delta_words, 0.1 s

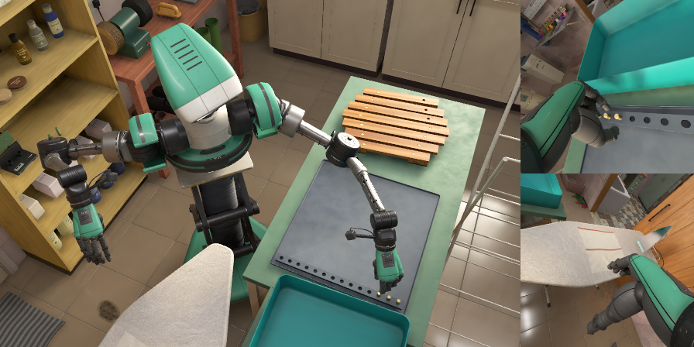R -529 1179 731, 0 100 0, 32 0 -95, 96, tips 15 -12 123, 21 106 124, 4 106 125, -12 107 122, -28 104 102. L 289 1378 672, -1 100 0, -13 0 99, 19, tips 15 -23 124, 15 -70 126, 6 -44 74, -9 -40 66, -21 -39 59. Base. Camera 1449, -5 77 63, 100 6 0

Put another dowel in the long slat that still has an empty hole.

R away 1t500500500i500500500m500500500r500500500l500500500 L right 2 down 5 near 5 tipaway 0 close 6t500496500i500505500m499500500r499500500l500500499 B500500500
